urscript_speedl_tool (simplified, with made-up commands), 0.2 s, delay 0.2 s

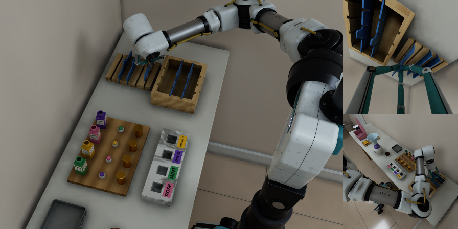R -33 1091 1108, 10 89 45, -97 -1 24, 0, tips 0 -8 199, 3 3 199, -4 3 199. Base. Camera 1202, 4 79 61, 100 -5 0

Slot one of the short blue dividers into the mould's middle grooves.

speedl(in_tool([0.034, -0.101, -0.078, -0.65, 0.01, -1.22]), a=5)
rq_move(223)
set_thumb([0.000, 0.000, 0.000])
set_index([0.000, 0.000, 0.000])
set_middle([0.000, 0.000, 0.000])
set_base([0.000, 0.000, 0.00])
